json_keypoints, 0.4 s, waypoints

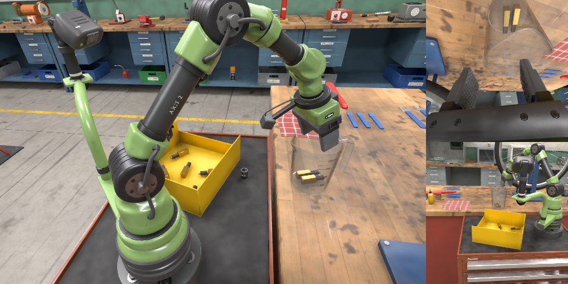R 394 -68 188, 35 -10 -93, 29 96 0, 62. Camera -64 -323 504, 46 69 -57, 81 -58 -4
{"arm": {"points": [352.4, -55.5, 300.0, 382.2, -107.0, 188.0, 406.3, -28.6, 188.4]}}

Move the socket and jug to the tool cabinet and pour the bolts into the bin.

{"arm": {"points": [355.4, -87.3, 296.7, 398.7, -136.1, 188.0, 412.5, -55.3, 188.2]}}
